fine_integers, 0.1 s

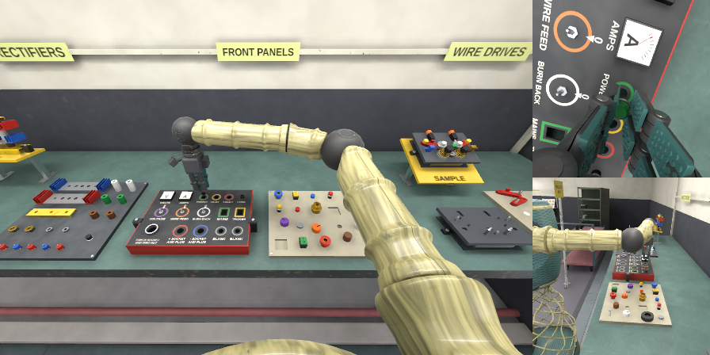R 781 103 911, 0 -1 -100, 98 -21 0, 16. Base. Head -12 38. Camera 124 -17 1433, 77 -16 -61, -21 -98 0
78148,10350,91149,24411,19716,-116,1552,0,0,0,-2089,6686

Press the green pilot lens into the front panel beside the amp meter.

78291,10575,90230,24408,19710,-2,18,7,-6,4,-2076,6676
